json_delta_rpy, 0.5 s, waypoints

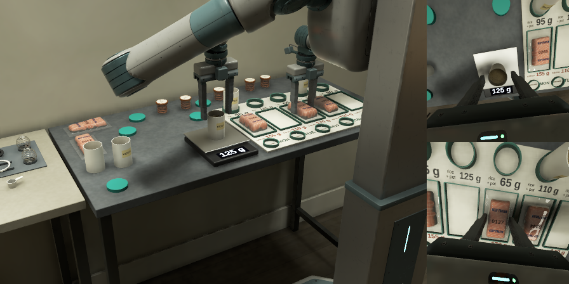R 454 -151 30, 0 0 -100, 0 -100 0, 63. L 410 227 116, 1 0 -100, 0 -100 0, 76. Base. Camera -828 911 761, 78 -42 -47, -48 -88 -1

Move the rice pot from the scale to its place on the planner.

{"right": {"position": {"x": -4.9, "y": 45.7, "z": 93.1}, "rotation": {"roll": 0.1, "pitch": -0.1, "yaw": -0.1}, "grip": 0.53}, "left": {"position": {"x": 9.7, "y": 77.6, "z": 36.2}, "rotation": {"roll": -0.2, "pitch": 0.4, "yaw": 6.3}}, "base": {"forward": 0.2, "left": 0.1, "turn_left": 0.0}}
